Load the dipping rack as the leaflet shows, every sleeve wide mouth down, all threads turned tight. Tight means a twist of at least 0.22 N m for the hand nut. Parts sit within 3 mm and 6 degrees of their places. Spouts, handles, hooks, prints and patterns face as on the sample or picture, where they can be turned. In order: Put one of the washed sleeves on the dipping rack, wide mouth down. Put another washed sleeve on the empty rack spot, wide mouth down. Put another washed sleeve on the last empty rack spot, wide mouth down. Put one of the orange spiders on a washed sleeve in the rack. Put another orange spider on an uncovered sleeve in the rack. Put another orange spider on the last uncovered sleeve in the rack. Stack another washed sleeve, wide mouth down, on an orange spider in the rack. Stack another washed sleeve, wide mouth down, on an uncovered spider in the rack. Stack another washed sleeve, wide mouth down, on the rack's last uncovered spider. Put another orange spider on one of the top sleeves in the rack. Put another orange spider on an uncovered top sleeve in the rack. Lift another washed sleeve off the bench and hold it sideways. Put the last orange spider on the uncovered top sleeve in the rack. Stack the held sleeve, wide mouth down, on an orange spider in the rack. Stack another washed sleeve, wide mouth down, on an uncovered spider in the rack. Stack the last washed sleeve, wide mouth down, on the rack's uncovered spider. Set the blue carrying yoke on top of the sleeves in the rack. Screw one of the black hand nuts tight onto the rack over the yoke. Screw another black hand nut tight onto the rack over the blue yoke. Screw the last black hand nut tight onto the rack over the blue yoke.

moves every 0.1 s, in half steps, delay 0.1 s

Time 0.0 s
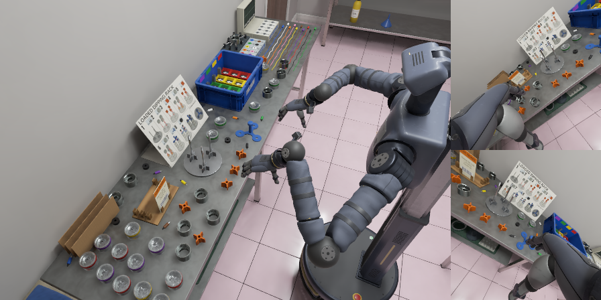C547 R570764533500600500411500546096t515488623i521606624m504606625r487607622l472604602e643735582 L526742438500600500589500454096t515512623i521394624m504394625r487393622l472396602e565735359

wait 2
Li501500500r500511501l500502501
Li502500500m501500500r500542494l502524507
Li502500500m502500500r502563467l506554496
Lr503550448l507560468
Ll505537455
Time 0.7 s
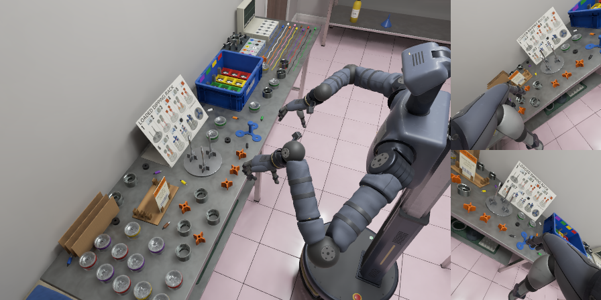C547 R570764533500600500411500546096t515488623i521606624m504606625r487607622l472604602e643735582 L526742438500600500589500454096t515512623i523394624m506394625r489457590l477451597e565735359

Ll501511465
Ll500500486
Lr500499495l500499494
hold
Ri501500500r500489501l500498501 Lr500500498
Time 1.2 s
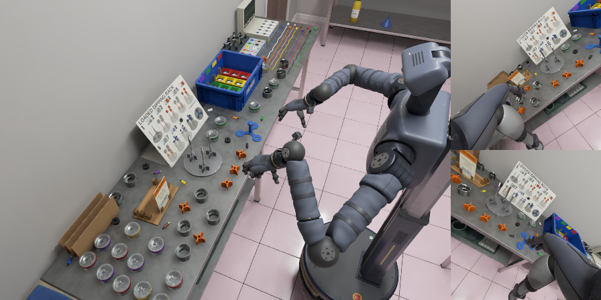C547 R570764533500600500411500546096t515488623i521606624m504606625r487607622l472604602e643735582 L526742438500600500589500454096t515512623i523394624m506394625r490460567l479461560e565735359

Ri502500500m501500500r500458494l502476507 Lr500500499
Ri502500500m502500500r502437467l506446496
Rm502500500r503450448l507440468
Rl505463455
Rl501490465
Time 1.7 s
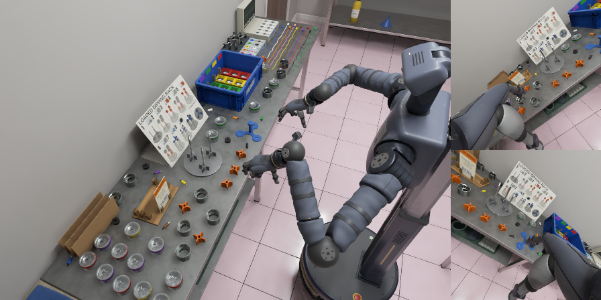C547 R570764533500600500411500546096t515488623i523605624m506606625r490540580l478541586e643735582 L526742438500600500589500454096t515512623i523394624m506394625r490460566l479461560e565735359

Rl500500486
Rr500501495l500501494
B504500498
B515500493
B529500486
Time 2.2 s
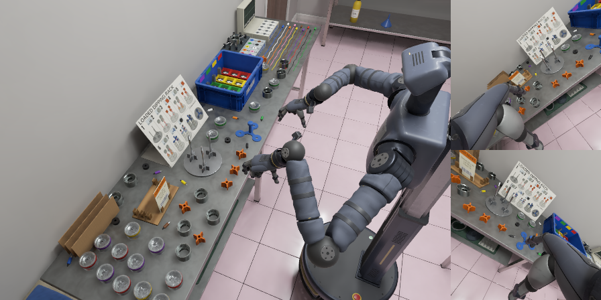C547 R569764534500600500411500546096t515488623i523606624m506606625r490540566l479539560e641735583 L525742439500600500589501454096t515512623i523394624m506394625r490460566l479461560e562735361

B542499480
B552499475
R494504506 B558499473
L499500504 B560498472
B559498472
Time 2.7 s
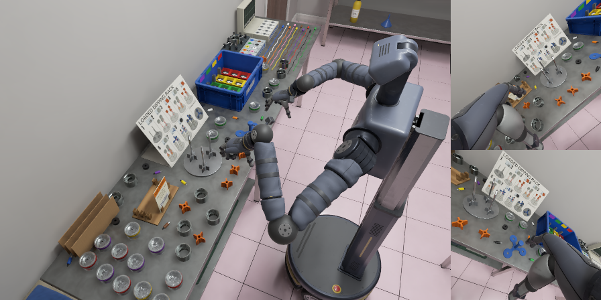C547 R553764554500600500415500553096t515488623i523606624m506606625r490540566l479539560e632735595 L501742463500600500585500447096t515512623i523394624m506394625r490460566l479461560e538735378

B553499476
B544499481
B532499484
L505496492 B519500491
hold
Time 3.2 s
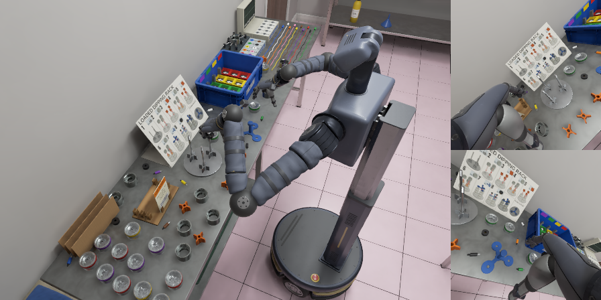C547 R540765575500600500420501560096t515488623i523606624m506606625r490540566l479539560e622735610 L481743489501600500580499440096t515512623i523394624m506394625r490460566l479461560e509735403

L508496493
hold
hold
hold
hold
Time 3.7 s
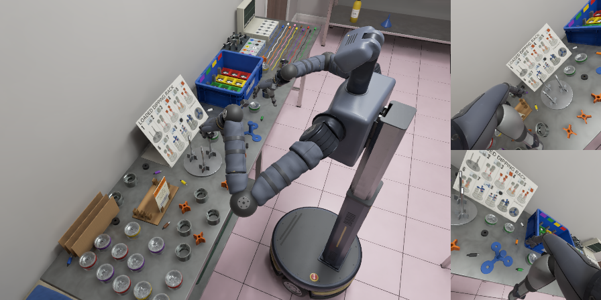C547 R541764574500600500420500560096t515488623i523606624m506606625r490540566l479539560e621735611 L482742488500600500580500440096t515512623i523394624m506394625r490460566l479461560e508735404

R500508500e500508500 L500508500e500508500
R503520497e500522500 L503522497e500522500
R502538499e500538500 L501538497e502538499
R498550501e502546499 L498548501e503544497
R499552503e502546499 L499550503e503544497
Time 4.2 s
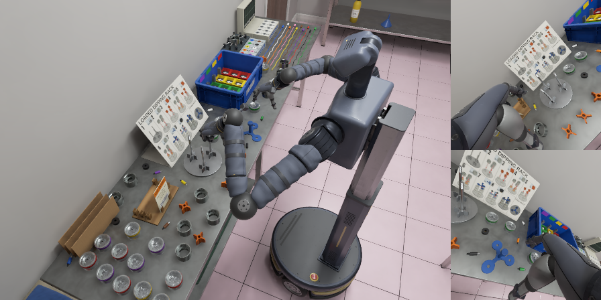C547 R541772574500600500420500560096t515488623i523606624m506606625r490540566l479539560e621742611 L482750488500600500580500440096t515512623i523394624m506394625r490460566l479461560e508742404

R500546500e502544499 L501546502e501542497
R502538499e500540500 L502540499e500540500
R502536499e500540500 L502538499e500540500
R500532500e498536501 L500532500e497538503
R500518500e496524501 L500518500e496528506
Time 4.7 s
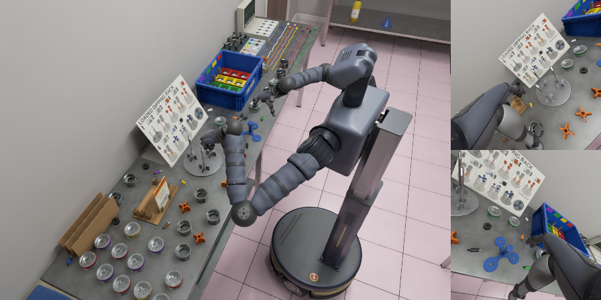C547 R541783575500600500420500560096t515488623i523606624m506606625r490540566l479539560e621753611 L482761488500600500580500440096t515512623i523394624m506394625r490460566l479461560e508753404

R500504500 L500504500
hold
hold
hold
R501510527499504498500t500502501i500497501m500498500
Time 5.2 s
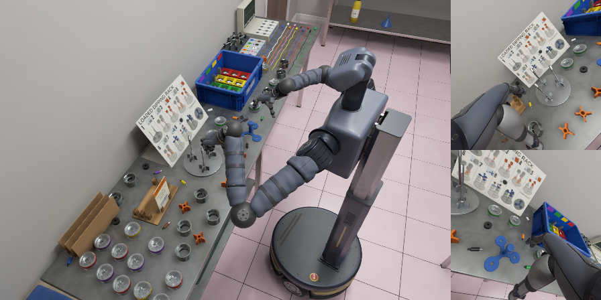C547 R541783574500600500420500560096t515488623i523606624m506606625r490540566l479539560e621754611 L482761488500600500580500440096t515512623i523394624m506394625r490460566l479461560e508754404

R503518556499508496500t500510501i500492501m500490500
R508524580499510496500t500511501m500488500
R511526596499510496500t500506500i501495500m500495500
R512528604499510496500t500501500i501500500
R513526606499510496500t500506501i500496501m500497500r500500499l500500499
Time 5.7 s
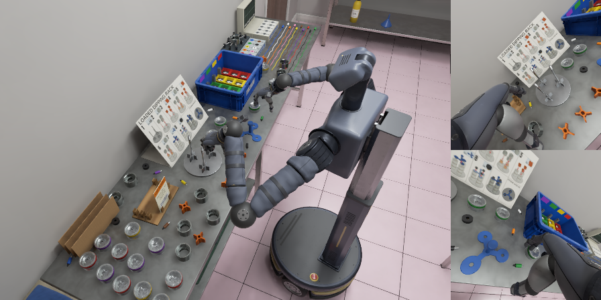C547 R543790596504600498425504566084t515498624i524597625m506597625r490540566l479539560e633753613 L482761488500600500580500440096t515512623i523394624m506394625r490460566l479461560e508754404

R515524605499508498500t500502500i500497500m500497500r500500499l501500500
R516522605499508498500t500505500i500498500m500499500e539484507
R518520604499508498500t500508500i500497500m500497500r500501498l500500498e534482507
R518520604500508500500t500498500i500500499m501500500r500500501l500499500
R518520604r500500501l500500501
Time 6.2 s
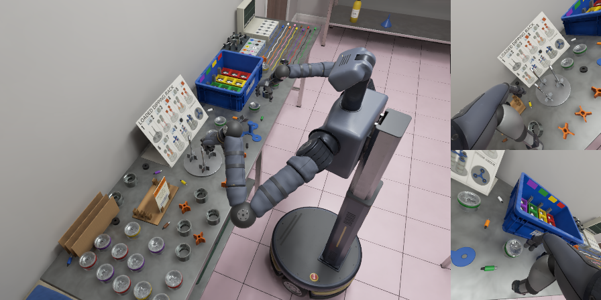C547 R547795622506600497430506571072t515506625i524593626m506593625r490540565l479539558e641750615 L482761488500600500580500440096t515512623i523394624m506394625r490460566l479461560e508754404

R520520603503506501500i500502500m500501500l500500501
R523518604503506501500
R524520602503504503500
R525524599504504505500
R526528590505504507500
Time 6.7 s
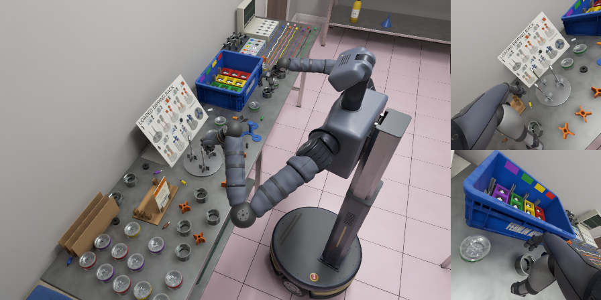C547 R553801652504600498434504575079t515500625i524595626m506594625r490540566l479539560e646750615 L482761488500600500580500440096t515512623i523394624m506394625r490460566l479461560e508754404

R517534560
R509536526502502506500
R502526506
R501508502
hold
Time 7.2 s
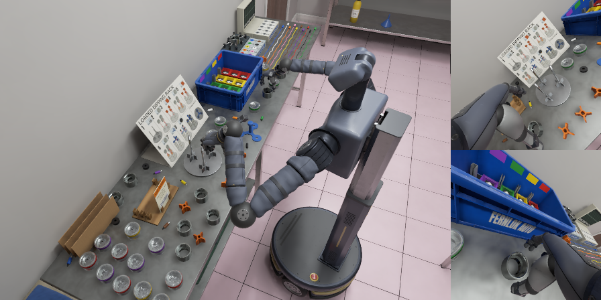C547 R556808661500600499435500576079t515500625i524595626m506594625r490540566l479539560e647752614 L482762488500600500580500440096t515512623i523394624m506394625r490460566l479461560e508754404

hold
R497518499502498499500e498498501
R497536499t500503500i500497500m500496500
R498542501i500496500
R500540500i500499500m500499500
R500536500t500511500i500495500m500495499r500500498l500500499
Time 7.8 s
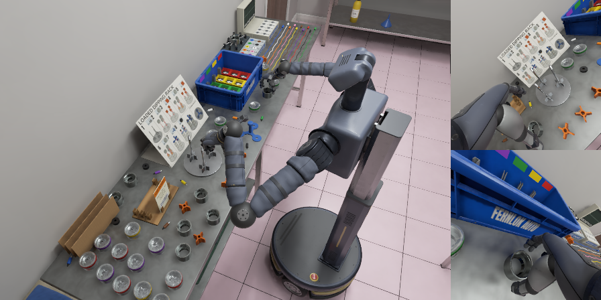C547 R555814661500600500434500575074t515502625i524592626m506591625r490540566l479539560e646753614 L482762488500600500580500440096t515512623i523394624m506394625r490460566l479461560e508754404

R499526498t500503500i500499500m500498500r499500500l501500500
R500514500t500509500i500495500m500495500r500500498l500500498
Rt500495500i500501500m500502501r500500501l500500501
Rm500503500l500500501
Rt500498500i500497500m500496500
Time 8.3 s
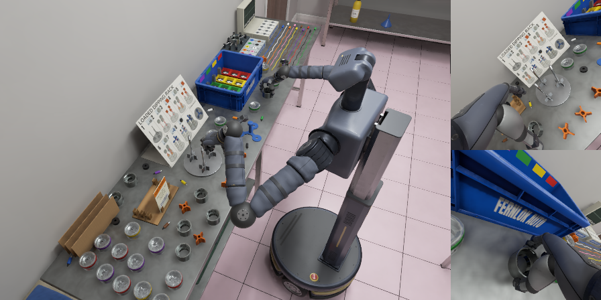C547 R555820661500600500434500575064t515509625i524588626m506587625r490540565l478539558e645755613 L482761488500600500580500440096t515512623i523394624m506394625r490460566l479461560e508754404

Rt500499500i500489500m500488500
Rt500499500i500489500m500488500
Rt499500500i500499500m500500499
Rt500509500i500501500m500500499r500500499l500500499
Rt501522498i499496499m500494498r500500497l501500497
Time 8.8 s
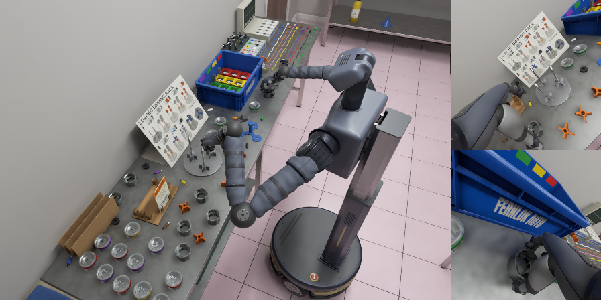C547 R555820661500600500434500575062t515504625i524581626m506581625r490540566l479539560e645755613 L482762488500600500580500440096t515512623i523394624m506394625r490460566l479461560e508754404

Rt502532495i499488498m500487497
Ri499487499m500486497r500500497l501501497
Rt501532494i499483498m500481496r500500497l501500497
Rr500500497l500500498
Rr500500497l500500498
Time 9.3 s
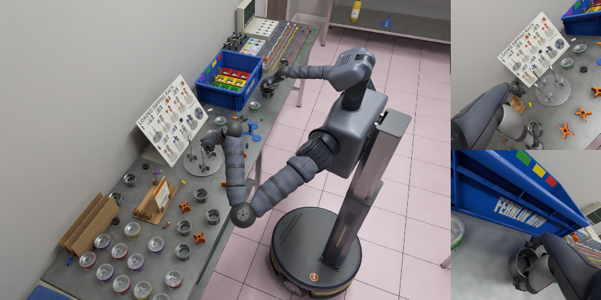C547 R555820661500600500434500575056t516510625i524581626m507582625r490540562l479540556e645755613 L482762488500600500580500440096t515512623i523394624m506394625r490460566l479461560e508754404

Rt502533493r500500497l500500498
hold
R500494500r500501498l500501498 Lt500496501i500507501m500504500
R500472500 L497500499506500494500t500488501i500508501m500512500
R500444500499500503500 L495502498512502485500i501507501
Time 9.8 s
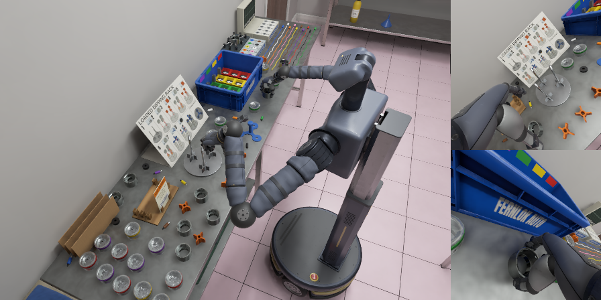C547 R555820661501600500434500575056t515510624i524580626m507581625r490540558l479540552e645755613 L482762488501600501580500440096t515510624i523399625m506396625r490460566l479461560e508754404

R498418494494500513500r499501499l500501499 L494504494517502477500t500494500i501505500m500505500
R495404485491500522500 L495504493520502474500t500497500i500503500m500501500
R486406473487500530500 L494504496521502471500t499500500m500501500
R477414459486500533500r500502499 L492504496521502471500
R468422446486498533500 L491506499521502469500t500501500
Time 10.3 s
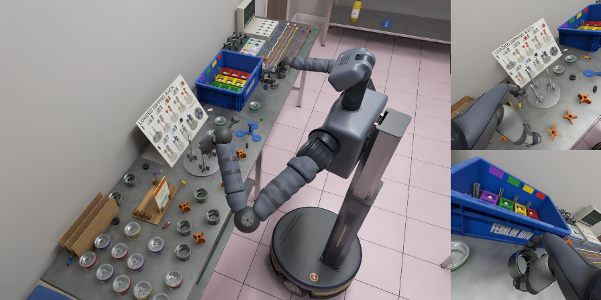C547 R553800658486599494435495575056t515510624i524580626m507581625r490541557l478541551e652750614 L481762488521597515578493438080t515500624i524406625m506405625r490460566l479461560e511756400

R461428438486498533500e521488499 L493506498521502469500
R459434432488498532500e515492499 L494506500521500469500
R456440426490496531500e510498498 L494504500521500469500
R456446425489496529500 L493504505518500468500
R456448425489496529500 L494504506518500468500
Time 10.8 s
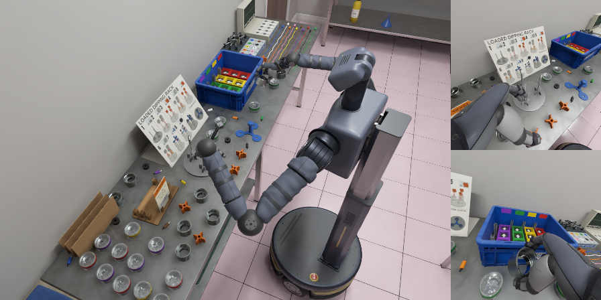C547 R540780638455588482436483575056t515510624i524580626m507581625r490543556l478541551e657748614 L480763489550580534574482435080t515501624i523405625m506406625r490460566l479461560e514763401

R454452421489494529500 L495504508518500468500
R454454419489494529500 L495502510516500469500
R453458417489494529500 L495500515516500469500
R454460419489494529500 L496500518516498467500
R453462417489494529500 L497498522516498467500
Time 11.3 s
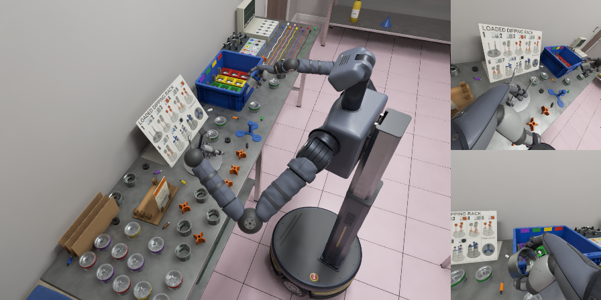C547 R528769619437573473438474574056t514510624i524580626m507581625r490543556l478541551e654753613 L479763492569558544567473431080t515501624i523405625m506406625r490460566l479461560e514768406

R455464416489494529500 L499496526516498467500
R456464414490492531500e459558474 L499494532516496467500
R456464414490492531500t504533494e452562468 L500492536514494467500
R456466414488492532500e449570459 L502490540513494466500
R456468414486492533500 L502486546513492466500
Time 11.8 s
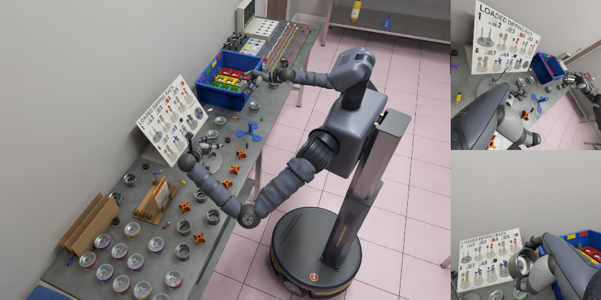C547 R515758596422550462442465573056t514509624i524580626m507581625r490543556l478541551e643768606 L479761501581527552559463428080t515501624i523405625m506406625r490460566l479461560e513774415

R459468415488490532500 L503482554512492468500
R459468417489490534500 L505480560512490468500
R463470420487490534500 L507476568511488466500
R463472422487490534500t505534494m499482495 L507472574509486467500
R465470427488490532500 L508468582510482469500
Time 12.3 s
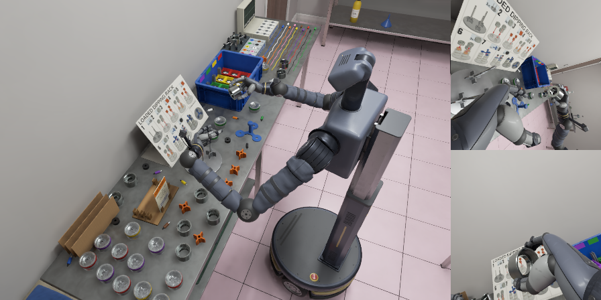C547 R503749573415519451448456573056t514509624i524580626m507581625r490543556l478541551e628788589 L480755516580495560551453428080t515501624i523405625m506406625r490460566l479461560e514779425

R470472434487490530500 L510466588511480471500
R478478451490492525500 L513464589509480473500
R486484467493494517500 L512464585506480476500
R494492483496496508500 L510470569504482482500
R500496494 L509478550504486488500
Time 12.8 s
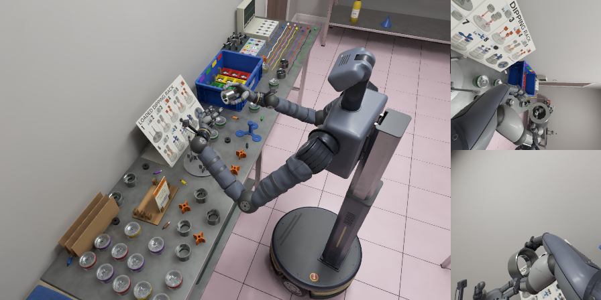C547 R496742557418494444453451574056t515509625i524580626m506580625r490543556l478541551e616797571 L482745540564470571550446433080t515501624i523405625m506406625r490460566l479461560e515784438

R502498499498500501500 L505490526
hold
hold
L501500497
hold
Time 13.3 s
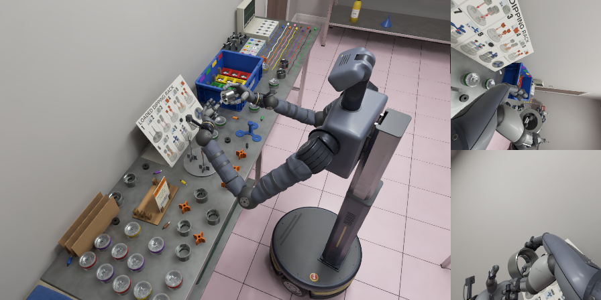C547 R496742556418492443453451574056t516509625i524580626m506580625r490543556l478541551e616797570 L482742547558466574551444435080t515501624i523405625m506406625r490460566l479461560e515784442

hold
R502496499
hold
hold
R502498499
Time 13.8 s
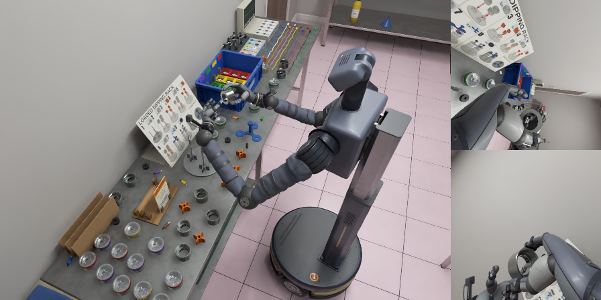C547 R496742556418492443453451574056t516509625i524580626m506580625r490543556l478541551e616797570 L482742547558466574551444435080t515501624i523405625m506406625r490460566l479461560e515784442

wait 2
R502498499 L520498508498498501500
L538498518t500496500i500504500m500504500
Rt502534493 L545500524499498503500t500494501i500502500m500502500
L542502527t500484501i500507501m500507500r500500498l500500498
L536502523500500500500t500496500i500501500m500502500r499500500l501500500
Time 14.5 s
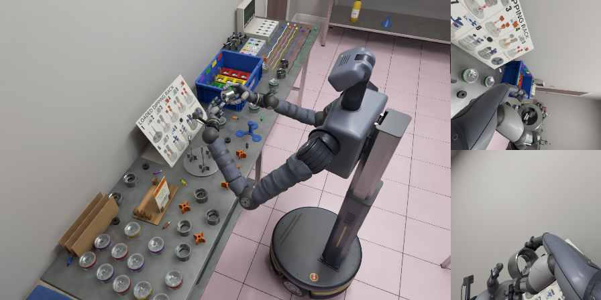C547 R496742556418492443453451574056t515509624i524580626m506580625r490543556l478541551e616797570 L489742551557467575553444436073t515496625i523408626m506408625r490460566l479461560e516786442

L525502516t500491500i500505500m500505500r500500498l500500498
L513502508t500507499i500499499m500498500r500500501l500500501
hold
Lt500508499
Rt505534493 Lt500496500i500505500m500505500
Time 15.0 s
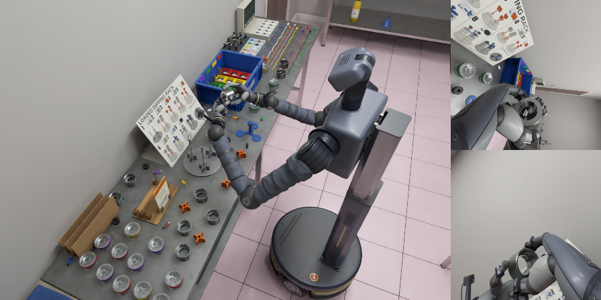C547 R496742556418492443453451574056t514509624i524579626m506580625r490543556l478541551e616797570 L494742554557467575552444436072t515497624i523410625m506410625r490460566l478461560e518787444

Lt500487500i500513500m500512500
Lt500487500i500513500m500512500
Lt500498500i500501500m501500500
Lt501486499i499505500m500503499r500500498l501500498
Lt502474496i499511499m500509497r500500497
Lt502468495i499515499m500514497r500500497l501500497
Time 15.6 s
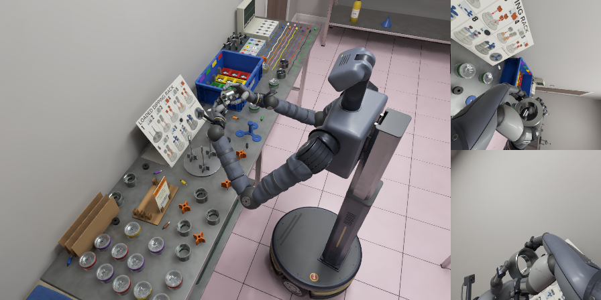C547 R496742556418492443453451574056t515509624i524579626m506580625r490543556l478541551e616797570 L494742554557467575552444436059t515490624i524417625m506416626r490460566l479461559e518787444

Rt504533494i498486497 Lt502470495i499516498r500500497
Lt502468493i499519497m500517496r500500497l501500497
Lr500500497
Lr500500497l500500498
R502500499t502526497i499489499m500487497 Lt503467493i498518498r500500497l500500498
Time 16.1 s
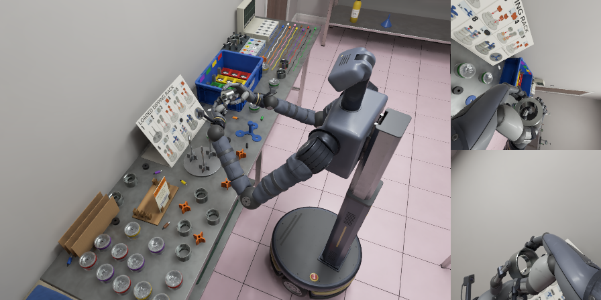C547 R496742556418492443453451574056t515509624i523579625m506580625r490543556l478541551e616797570 L494742554557467575552444436056t515489624i524418625m506418625r490460561l479461555e518787444

Rt501509500i500496500m500495499
Rt500499500i500501500m500501500 Lm500516497r500499498l500499498
Rt500498500i500502500m500502500
Rt500498500i500504500m500503500
Rt501497500i500504500m500504500 Lt504467493r499499499l500499499
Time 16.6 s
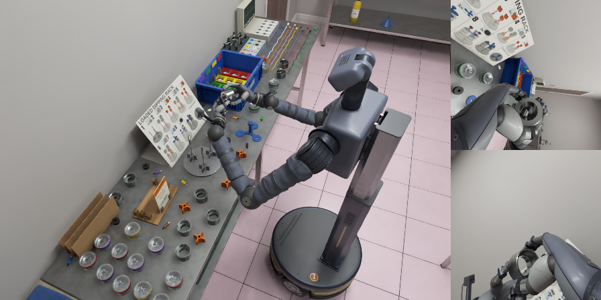C547 R496742556418492443453451574061t515505624i523582625m506582625r490543556l478541551e616797570 L494743554557467575552444436056t514489624i524417625m506417625r491460557l479460552e518787444

Rt501491499i500511500m500511500r500498503l500500503
Rt500493500i500511500m500511500r500497504l500499503
Rt500496500r500499505l501498506 Lr500498499l500499499
Rr500499503
Rt500501500r500500502l500500503
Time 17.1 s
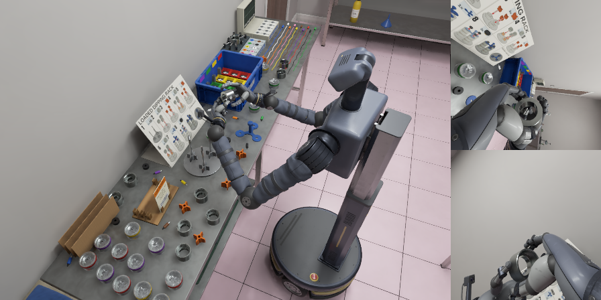C547 R496742556418492443453451574081t515498624i523594625m506594625r490541561l478540556e616797570 L494743554557467575552444436056t514489624i524417625m506417625r490458556l478458551e518787444

Rr500500502l500500502
Rr500500502l500500502
R503498501r500500502
Rr500500502
Rr500500502
R505500502 L499498498t505467493
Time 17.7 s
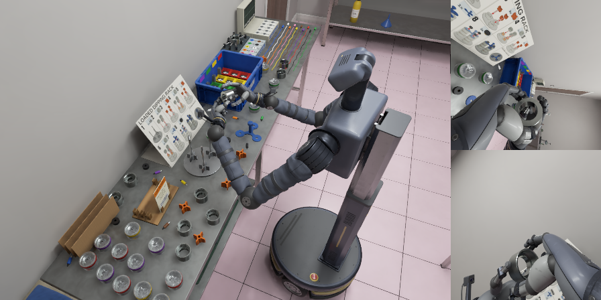C547 R496742557418492443453451574080t515499624i523594625m506594625r490541565l478539559e616797570 L494743554557467575552444436056t514489624i524417625m506417625r490457556l478458550e518787444

R522502513 L488496490497500503500
R542504527502500499500 L474494480493500509500
R555504540506502487500 L467492474485498518500
R557502545512502474500e567456593 L468494469480498526500
R554498551514504469500e567434610 L470498464477498530500
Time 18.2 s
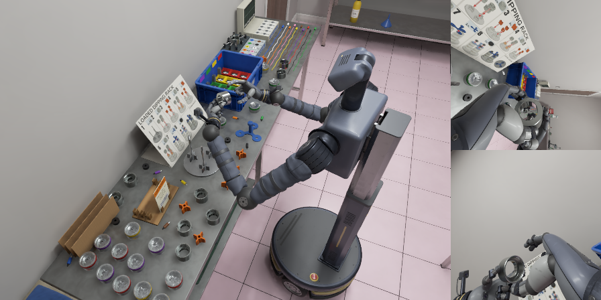C547 R505743563417499444451452573080t515499624i523594625m506594625r490540566l478539559e624796577 L488742549559479578558444441056t515489624i524417625m506417625r490457556l478458550e514783441

R551500552516504469500 L469502462477498530500
R545498554516504467500 L471504460478498527500
R542498557518504466500 L469506456479498529500
R540498558518504466500 L471510455477498530500
R540498558516504467500 L471512455477498530500
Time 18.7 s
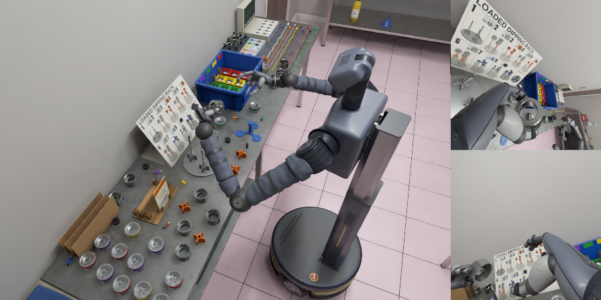C547 R519744580421535450439459568080t515499624i523594625m506594625r490540566l478539559e644768607 L479746537558516580575452455056t515489624i524417625m506417625r490457556l478458550e506771430

R541498560516504467500 L473514454477498530500
R541498560516504467500 L475516454477498530500
R540498558516504467500 L475518454479498529500
R541498555518504466500 L476520456478498527500
R543498555518504466500 L478522457476498528500
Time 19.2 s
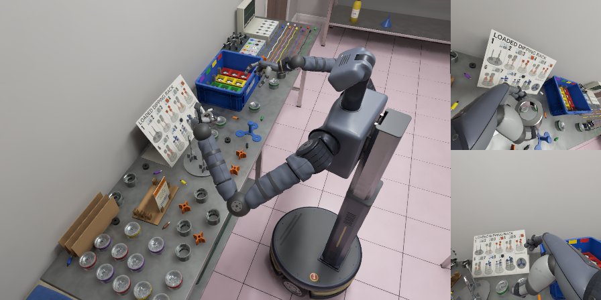C547 R529745595433562460432469566080t515499624i523594625m506594625r490540566l478539559e653749614 L472752526549544575586464465056t515489624i524417625m506417625r490457556l478458550e504766423

R546500551516504467500 L481522460477498530500
R550500550515504465500 L483524464477498530500
R551498547515504465500 L484526467479498529500
R552500545516504467500 L487528471479498529500
R554502544516504467500 L491530476477498530500
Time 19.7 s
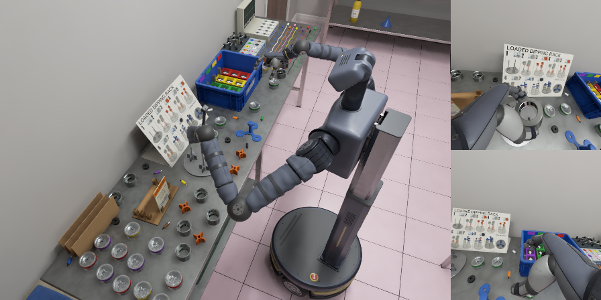C547 R544746610457587474426483565080t515499624i523594625m506594625r490540566l478539559e659736616 L466761515530572562595484473056t516489624i524417625m506418625r490457556l478458550e505760413

R558500543518504466500 L494530483476498528500
R560500542518504466500 L498536490478498527500
R561502540516506467500 L501554496484498521500
R559504534514506469500 L501574497491498512500
R547502525512504474500e508484499 L501592497496500506500
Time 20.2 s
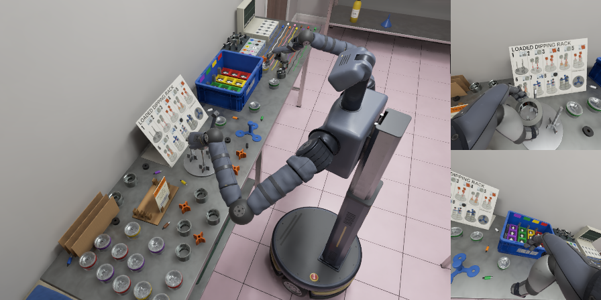C547 R560747621482598488426495567080t515499624i523594625m506594625r490540566l478539559e661732616 L464773512513586549597499476056t516489625i524417625m506418625r490457556l478458550e506760411

R532500518508502482500 L499602498
R516500509 L500602500
R505500502501500497500 L503596501
R502500499 L502576499
L501552497
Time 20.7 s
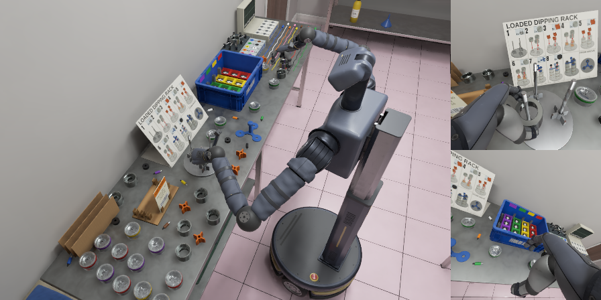C547 R566747624493600493426500568080t515499624i523594625m506594625r490540566l478539559e662730615 L464801512512587548597500476056t516489625i524417625m506418625r490457556l478458550e514770409

L501524497
hold
hold
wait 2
L500494500
L500492500
